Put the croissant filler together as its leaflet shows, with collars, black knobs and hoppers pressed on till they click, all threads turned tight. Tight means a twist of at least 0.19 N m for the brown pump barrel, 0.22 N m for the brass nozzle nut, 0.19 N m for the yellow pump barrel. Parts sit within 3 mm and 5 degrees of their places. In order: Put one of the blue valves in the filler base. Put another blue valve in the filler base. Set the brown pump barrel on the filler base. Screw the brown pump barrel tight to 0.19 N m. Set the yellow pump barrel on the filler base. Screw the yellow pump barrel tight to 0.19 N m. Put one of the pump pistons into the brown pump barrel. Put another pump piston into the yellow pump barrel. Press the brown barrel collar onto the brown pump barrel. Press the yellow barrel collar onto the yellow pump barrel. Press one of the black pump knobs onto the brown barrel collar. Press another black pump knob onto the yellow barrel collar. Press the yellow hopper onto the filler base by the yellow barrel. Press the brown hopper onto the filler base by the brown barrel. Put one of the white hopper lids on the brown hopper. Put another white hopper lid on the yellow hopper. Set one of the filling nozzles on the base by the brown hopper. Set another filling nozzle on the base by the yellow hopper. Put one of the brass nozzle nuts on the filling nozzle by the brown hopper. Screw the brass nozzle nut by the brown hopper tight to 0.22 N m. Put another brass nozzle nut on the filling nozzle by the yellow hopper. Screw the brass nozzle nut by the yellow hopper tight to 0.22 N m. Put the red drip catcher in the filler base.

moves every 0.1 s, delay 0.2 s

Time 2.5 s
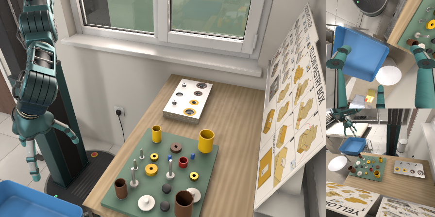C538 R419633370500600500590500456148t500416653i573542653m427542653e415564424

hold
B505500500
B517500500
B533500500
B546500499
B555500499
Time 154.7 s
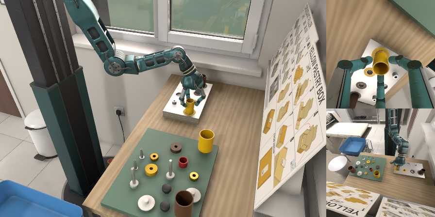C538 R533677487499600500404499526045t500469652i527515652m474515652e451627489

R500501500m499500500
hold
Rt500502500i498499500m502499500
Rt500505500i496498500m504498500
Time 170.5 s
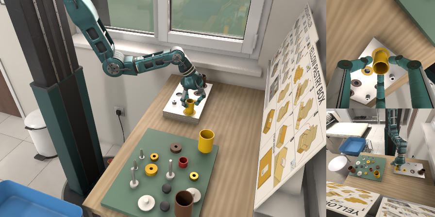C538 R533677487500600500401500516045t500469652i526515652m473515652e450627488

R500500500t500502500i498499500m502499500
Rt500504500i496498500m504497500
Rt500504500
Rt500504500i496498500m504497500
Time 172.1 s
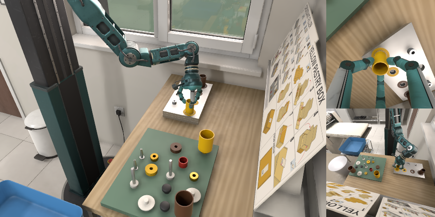C538 R533677487500600500503500600034t500474652i521512652m478513652e468618494

R500499499500512500500
hold
hold
Rt500512495i486491493m514491493
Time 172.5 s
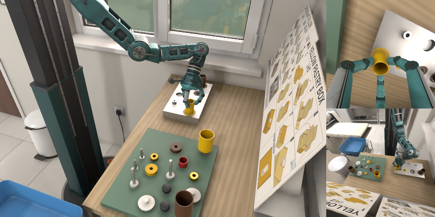C538 R533677487500600500548500588034t500474652i522512652m478512652e477611494

R500499500500496500500t500504498i495497498m505497498
R500499500500478500500t500499500i501500500m499500500
R500500500500459500500t500499500m499501500
R499500500500449499500t500498500i501501500m498501500
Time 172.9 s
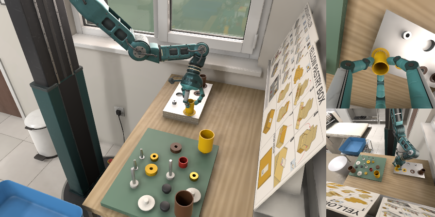C538 R533677487499600500547500588034t500474652i522513652m478513652e476612494

R499500500500447499500t500498500i501501500m498501500
R499500500500447500500t500497500i502501500m498501500
R500500500500447500500t500499500
R500500499500447500500t500499500i502501500m498501500
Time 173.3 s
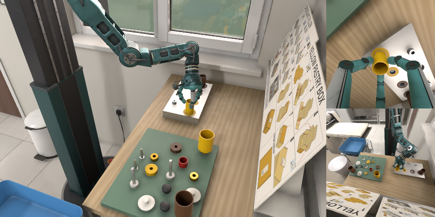C538 R533677487500600500483500598039t500471652i524514652m476514652e465620494

R499500499500447500500
R499500499501447500500t500499500m498501500
R500500499501450499500
R501500499500468499500
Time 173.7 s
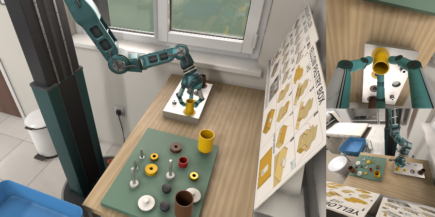C538 R533677487499600500414499551044t500470652i526515652m474515652e452626490

Ri501500500
R500500500500498500500
hold
hold
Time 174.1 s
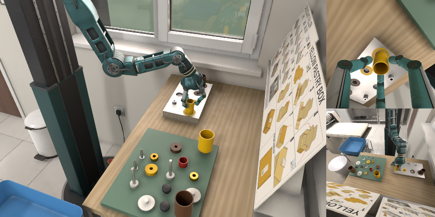C538 R533677487500600500401500515045t500469652i527515652m473516652e450627488

R499500500t500502500i498499500m502499500
R499501500500501500500t500504500i496498500m504498500
hold
R500500500500504500500t500504500i496498500m504498500
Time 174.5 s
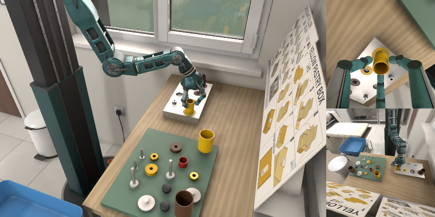C538 R533677487500600500401500515045t500469652i527516652m473516652e450627488

R500500500500522500500t500504500i496498500m504498500
R500500500500541500500t500499500i499500500
R500500500500551500500t500503498i496497498m504498498
R500500500499553500500t500510496i488493495m511493495
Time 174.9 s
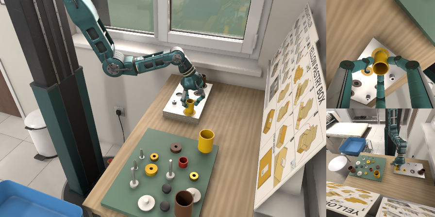C538 R533677487500600501407500536037t500473653i523513653m477513653e452626490

R501500500499553500500t500517494i482489491m519489491
R501500500500553500500t500517493i481489490m520488490
R501499500500553500500
R500499500500553501500m519489490
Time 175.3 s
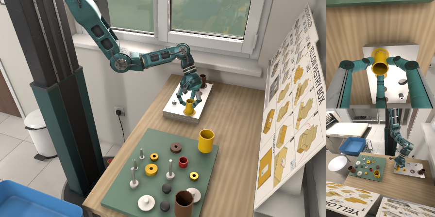C538 R533677487500600500456500590034t500474652i521512652m478513652e461622493

R500499500500553501500
R500499499500550500500
R500499499499532500500
hold
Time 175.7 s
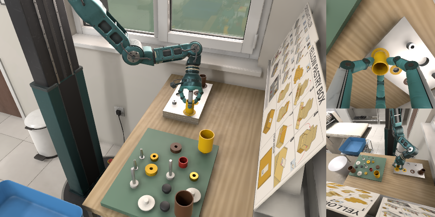C538 R533678487500600500530500595034t500474652i521512652m478513652e474613494

R499499499500502500500
hold
Rt500512495i486491493m514491493
R500499499t500504499i495497498m505497498
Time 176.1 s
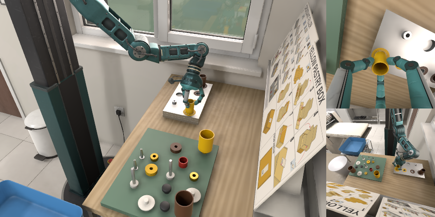C538 R533678487500600500548500588034t500474652i521512652m478513652e476612494

R500499499500496500500t500499500i501500500m499500500
R500499499501478500500t500499500
R500500500501459500500t500498500i501501500m499501500
R499500500500449500500t500498500i501501500m498501500
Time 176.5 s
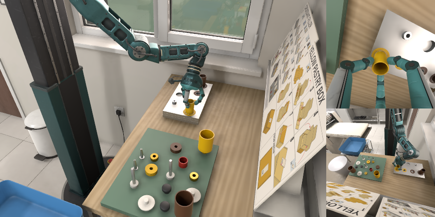C538 R533677487500600500544500590037t500473652i523513652m477513652e476612494

R499500500500447499500t500497500m498501500
R499500500500447499500t500499500
R499500500500446500500i502501500m498501500
R499500499500446500500t500499500
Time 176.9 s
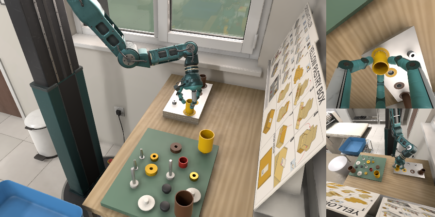C538 R533677487500600501465499594042t500470652i525514652m475514652e462622493

R500500499500447500500i502501500m498501500
R500500500500447499500
R500500500500451499500
R500500499500468499500
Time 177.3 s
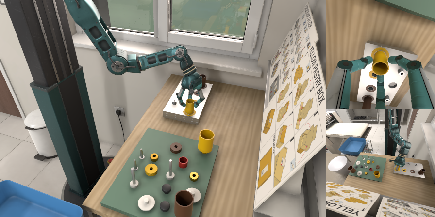C538 R533677487499600500409499542045t500469652i527515652m473515652e452626490

hold
hold
R500500500500500500500
hold
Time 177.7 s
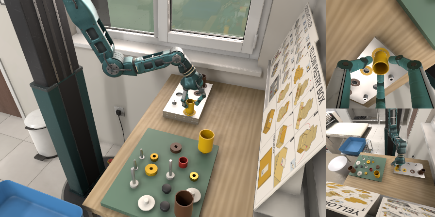C538 R533677487500600500401500515045t500469652i527515652m473516652e450627488

hold
Rt500502500i498499500m502499500
Rt500504500i496497500m504498500
R500501500500501500500t500504500
R500501500500505500500t500504500i496497500m504498500
R499500500500522501500t500504500i495497500m504498500
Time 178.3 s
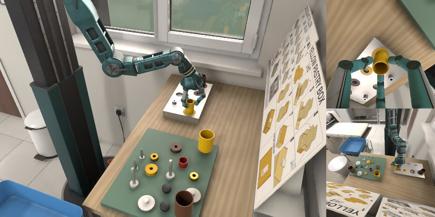C538 R533677487500600500401500516039t500472652i524514653m476514652e450627488

R499500500500540501500t500499500i499499500m501500500
R500500500500551500500t500506498i493496497m508496497
R501500500500554500500t500513495i486492493m515491493
R501500500499554500500t500518492i481489489m521488489
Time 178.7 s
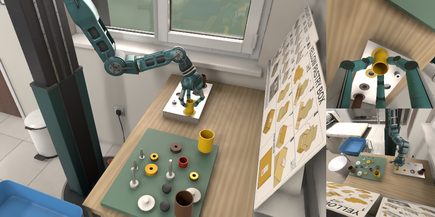C538 R533677487499600501420499560037t500472653i522513653m477514653e454626491

R501500500499553500500
R501499500499553500500t500516493
R501499500500553500500
R501499500500553500500
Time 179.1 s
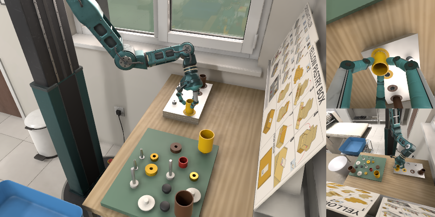C538 R533678487500600500475500597034t500474652i521512652m477513652e462622493

R501499499500550500500
R501499499500532501500
hold
R500499499500502500500
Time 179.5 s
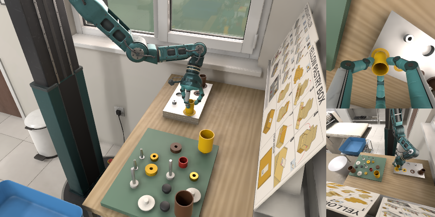C538 R533678487500600500544500590034t500475652i521512652m478513652e474613495

hold
hold
R500499499501499500500t500511496i486492494m515490493
R500499499501496500500t500504499i495497498m505497498
R500499499501478500500t500499500i501500500m499500500
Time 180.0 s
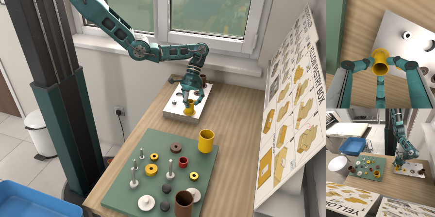C538 R533678487499600499548501587034t500475652i521512652m478513652e477611494

R500499499501459499500t500499500m499501500
R500499500501448499500t500498500i501501500m498501500
R500500500500446500500t500498500i501501500m498501500
R500501500500446500500t500498500m498501500
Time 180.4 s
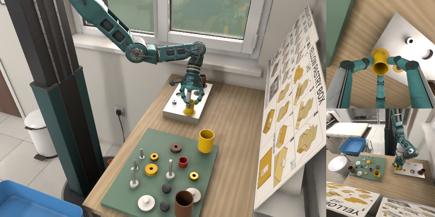C538 R533677487500600500512500599038t500473652i523513652m476514652e468618494

R500501500500446500500
R499500499500447499500
R499500499500447499500i502501500
R499500499501447500500
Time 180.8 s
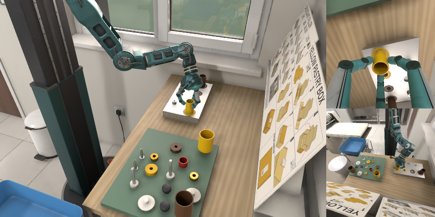C538 R533677487499600500439499579042t500470652i524514652m474515652e456625492

R500500499500451500500t500499500m499500500
R501500499500468499500i501501500
hold
R500500500t500499500
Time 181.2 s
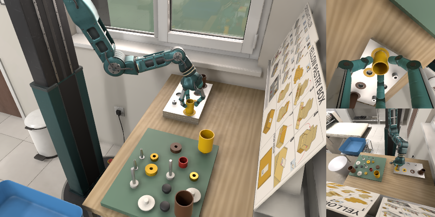C538 R533677487499600500403499526043t500470652i526515653m474515652e451627489

hold
Rt500503500i497499500m502499500
Rt500505500i496497500m504498500
hold
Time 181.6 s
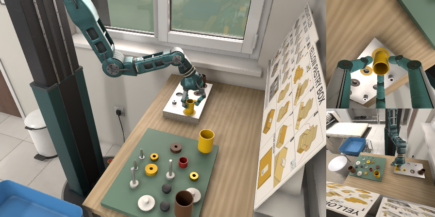C538 R533677487500600500401500515045t500469652i526515653m474515652e450627488

Rt500505500i495497500m504498500
R500500500500504500500t500499500i495497500m501499500
R499500501500522500500t500506498i493496497m507496497
R499501501500541501500t500512495i485492492m515491493
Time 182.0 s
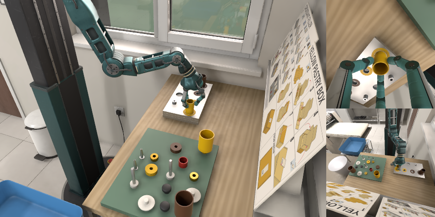C538 R533677487500600500401500516037t500473653i523513653m476514653e450627488

R500500501500551500500t500517493i483490490m519489491
R501500501499553500500t500518492i482489490m519489490
R501500501499554500500t500517493
R501499500500554500500m519489490
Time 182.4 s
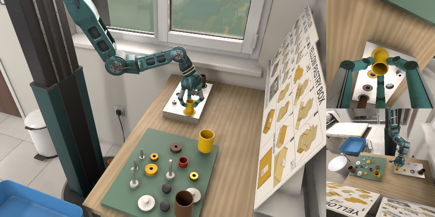C538 R533678487500600501426499567034t500474652i520512652m478513652e455625492

R501499500500554500500
R501499500500553501500
R501499500500553501500
R501499499500550501500
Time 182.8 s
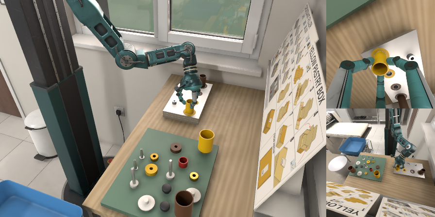C538 R533678487501600501493499600033t500474652i521512652m478513652e468618494

R500499499500532501500
R500499499500513501500
Rm518488491
Rm518488491
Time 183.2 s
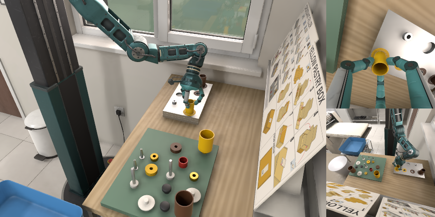C538 R533678487500600500548500588033t500474652i521512652m478513652e476612494

Rt500512495i487492493m514491493
Rt500504498i495497498m505497498
R500499499500496500500t500499500i501500500m499500500
R500499499500478500500t500499500
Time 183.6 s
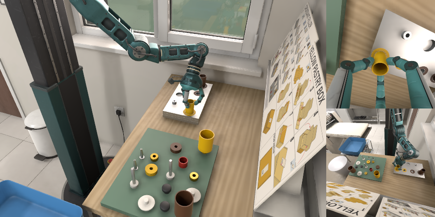C538 R533678487500600500549500587034t500474652i521512652m478513652e476612494

R500499499501458500500t500498500i501501500m499501500
R499500500501448501500t500498500i501501500m498501500
R499500500500447500500t500497500i501501499m497502500
R499500500500447499500t500499500m498501500
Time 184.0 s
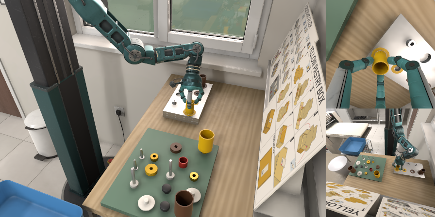C538 R533677487499600501502499600039t500471652i524514652m476514652e468618494

R500500500500447499500
R500501499500447500500t500499500i502501500
R499500499500447500500i502501501m499501500
R499500499500447499500i502501501
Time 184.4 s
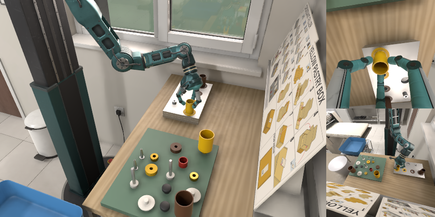C538 R533677487500600500439499579042t500470652i524514652m474515652e459623493

R500500499500450499500
R501500499500468499500
hold
R500500500500498500500
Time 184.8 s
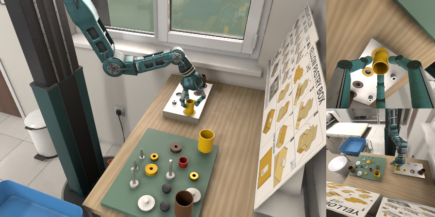C538 R533677487500600500401500517045t500469652i526515652m473516652e450627488

hold
hold
Rt500502500i498499500m501499500
R499500500500501500500t500505500i496497500m503498500
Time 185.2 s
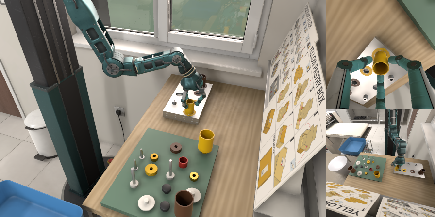C538 R533677487500600500401500515045t500469652i526515652m473516652e450627488

hold
R500500500500504500500t500504500i496497500m503498500
R500501500500522501500t500499500i496497500m503498500
R500501500500541501500t500499500i499500500m503498501
R500500501500551500500t500504499i495497498m504498499
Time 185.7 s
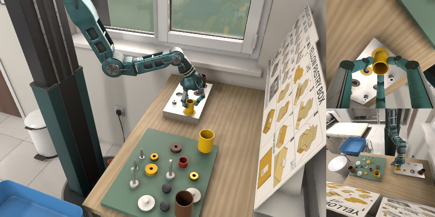C538 R533678487500600500402500521038t500473653i523513653m476514652e451627489

R501499501499553500500t500512496i488493494m511494495
R501500500499553500500t500517493i481489490m519489490
R501500500499553500500t500517493i480488489m520489490
R501499500500553500500m519489490
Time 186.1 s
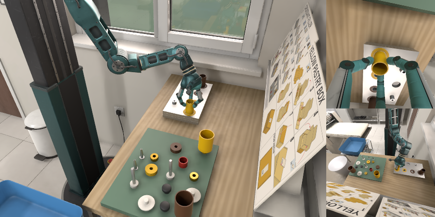C538 R533678487499600501433499574036t500473653i521512652m477513653e456625492

R501499500500553500500
R501499500500554500500
R501499499500550500500
R500499499500532500500
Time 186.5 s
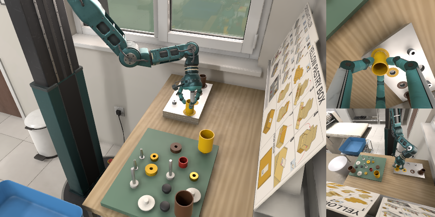C538 R533678487500600500512500599034t500474652i521512652m478513652e472615495

hold
R500499499500502500500
hold
hold
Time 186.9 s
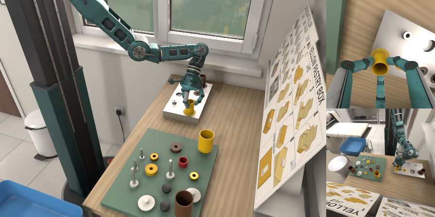C538 R533678487500600500548500588034t500474652i521512652m478513652e476612494

Rt500512495i484492492m515492493
R500499499500496500500t500504499i494497498m505497498
R500499499500478500500t500499500i501500500m499500500
R500499499501459500500t500499500m499501500
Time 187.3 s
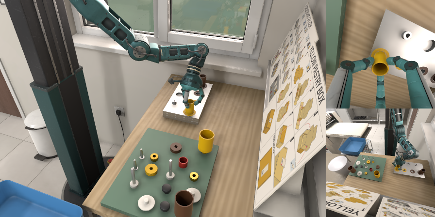C538 R533678487500600500548500588034t500474652i521512652m478513652e477612494

R500499500501448499500t500498500i501501500m498501500
R499500500500447499500t500498500i501501500m498501500
R499500500500447499500t500497500i502501500m498501500
R500500500500447500500t500498500
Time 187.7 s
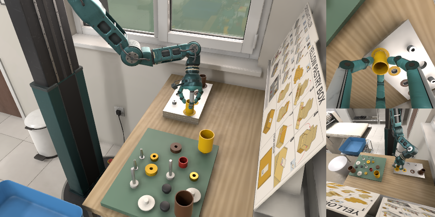C538 R533678487500600501483499599040t500471652i524514653m475514652e465620494

R500501499500446500500i503502500m499501500
R499501499500447500500m499501500
R499500500500447499500t500499500
R500499500500450499500
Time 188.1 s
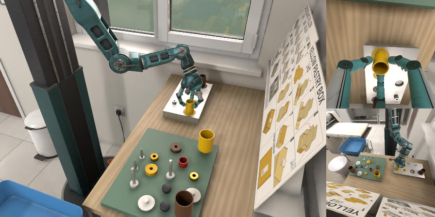C538 R533678487499600500425499566044t500470652i526515653m474515652e456625492

R500500499500468499500
R500500499500488499500
hold
hold
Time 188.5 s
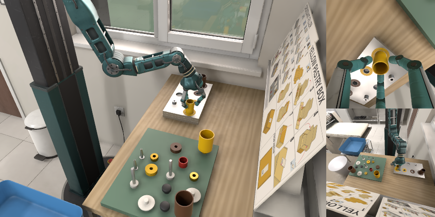C538 R533678487500600500401500515046t500469652i527516653m473515652e450627488

Rt500503500i497498500m502499500
R500501499500501501500t500505500i495497500m504498500
hold
R500500500500504500500t500505500i495497500m504498500
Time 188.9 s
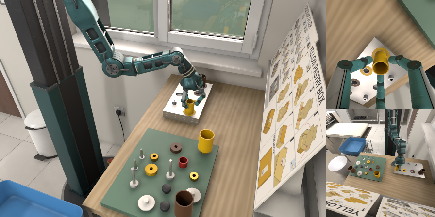C538 R533678487500600500401500516043t500470652i526515653m474515652e450627488

R500500500500520500500t500501500i495497500m501499500
R499500500500538500500t500504498i495497497m505497498
R500500501500548500500t500510496i488493494m513493495
R501500501500550500500t500516493i481489490m520488490
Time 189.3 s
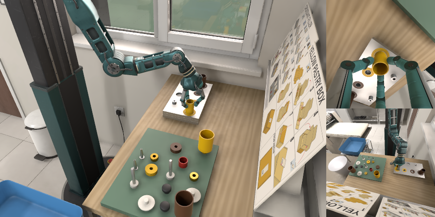C538 R533678487500600500406499534037t500473653i522513653m476514653e451627489

R501500501500550500500t500517493i481489490m520488490
R501499501499550500500
R501499500499550501500
R501499500500550501500
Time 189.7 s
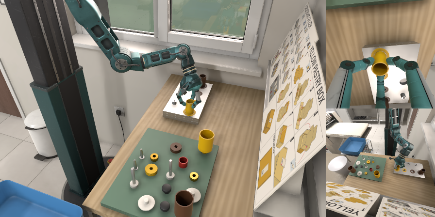C538 R533678487500600500459500591034t500474652i521512652m477513652e460623493

R501499500500550500500m520488490
R501499500500548500500
R501499500500535500500
R500499500500522500500
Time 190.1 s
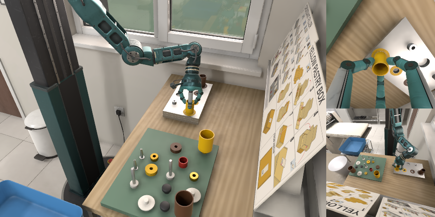C538 R533678487500600500519500598034t500475652i522512652m478513652e470617495

R500499500500512500500
R500499500501508500500
hold
hold
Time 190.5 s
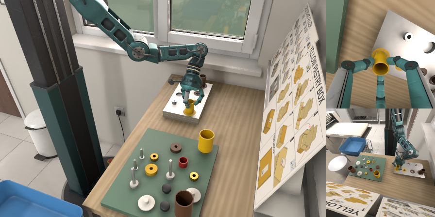C538 R533678487500600500546500589034t500475652i522512652m478513652e476612494

hold
hold
R501499500
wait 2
Rt500507497i489494495m510494495
R501499500500497500500t500501500i499500500m501500500
R501499501500479500500t500499500i501500500m499500500
